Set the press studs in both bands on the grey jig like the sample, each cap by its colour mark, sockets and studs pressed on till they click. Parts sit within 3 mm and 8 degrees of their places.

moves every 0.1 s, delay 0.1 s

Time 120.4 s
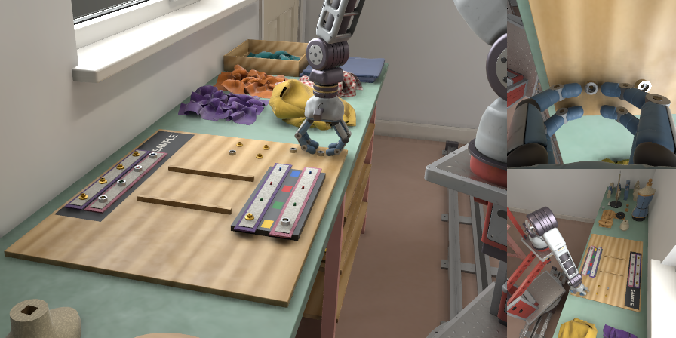C524 R542640594500600500404500528020t519483631i518518631m482517631r482482630e568492563

Rt500504500i500495500m500495500r500505500
Rt500503500i500496500
Rt500499499i500497499m500498499r500502499
Rt500501498i500494497m500496498r500504498
Rt500503497i500492495m500494496r500506496
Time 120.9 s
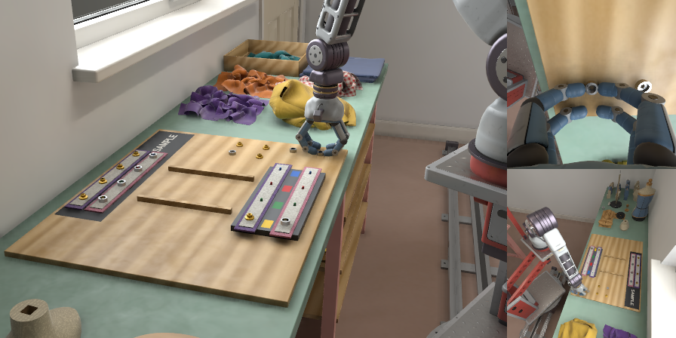C524 R542641594500600500404500528016t519484630i518516631m482514630r482486630e568493563

hold
Rt500504499i500495499m500497499r500503499
R500496500t500502500i500498501m500501502r500499502
R500492500i500498500
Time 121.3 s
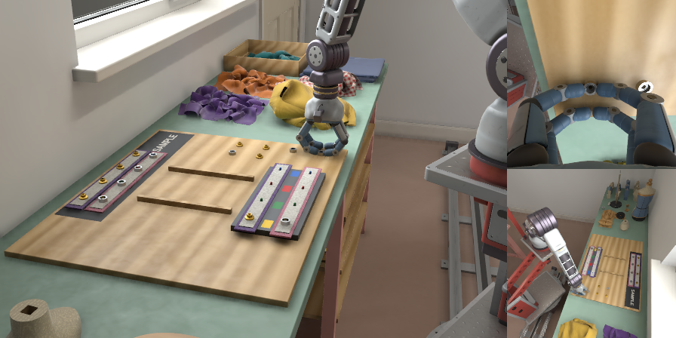C524 R542641594500600500404500528014t519484630i518514630m482509627r482491627e568492562

R500488500
R499486498
R497483491m500501500r500499500
R495482480
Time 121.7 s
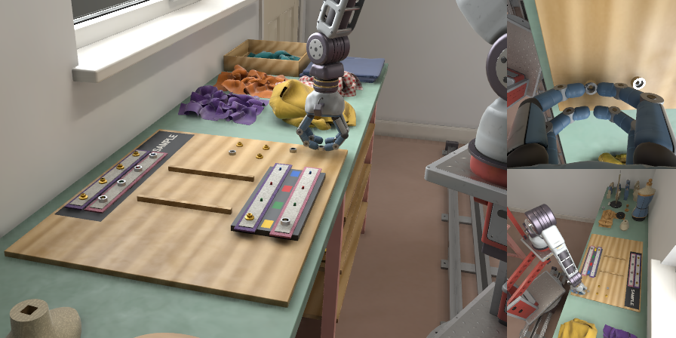C524 R542635593500600500404500528015t519484630i518515631m482510629r482490629e570488559

R491487467
R488495456
R487500451
R487500451
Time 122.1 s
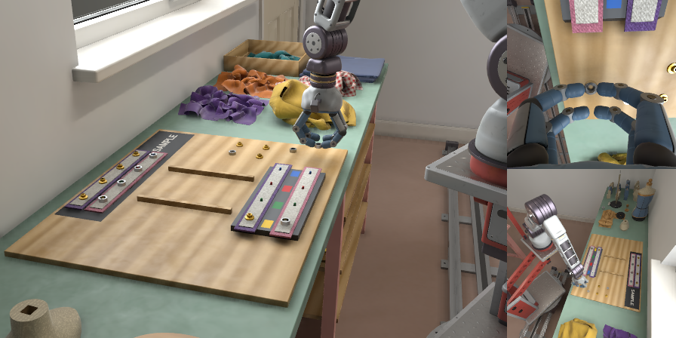C524 R537631575500600500404500528015t519484630i518515631m482511629r482489629e566482548

R487500451
R487500451
R487500451
R487500451
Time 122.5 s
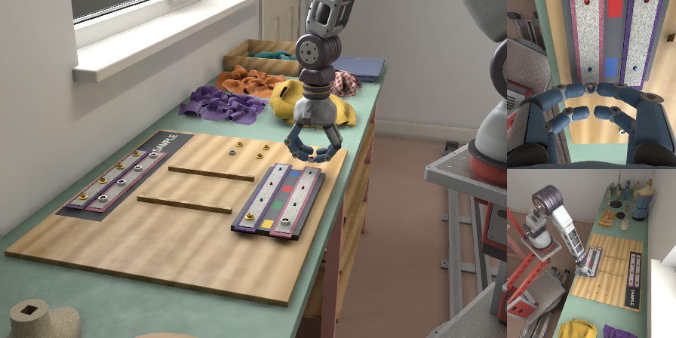C524 R532631556500600500404500528015t519484630i518515631m482511629r482489629e560480535

R487500452
R487500452
R486500453
R488500456
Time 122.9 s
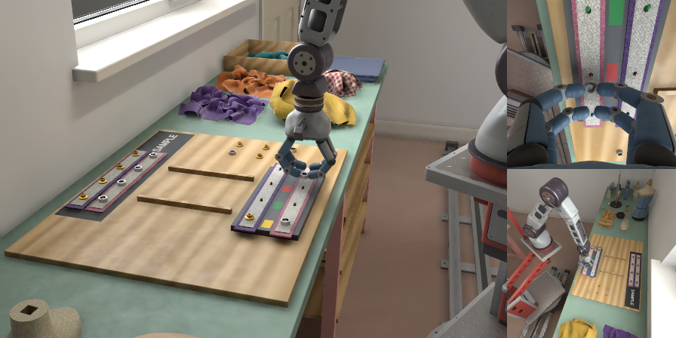C524 R526631532500600500404500528015t519484630i518515631m482511629r482489629e554479522

R490501463
R492502471
R495504481
R498505490
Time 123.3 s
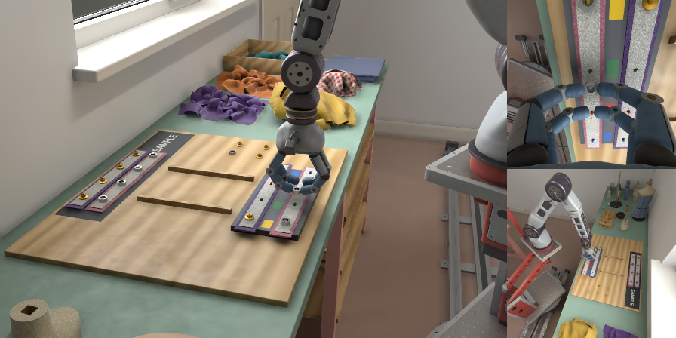C524 R522632519500600500404500528015t519484630i518515631m482511629r482489629e551479513

R499503496
hold
hold
hold
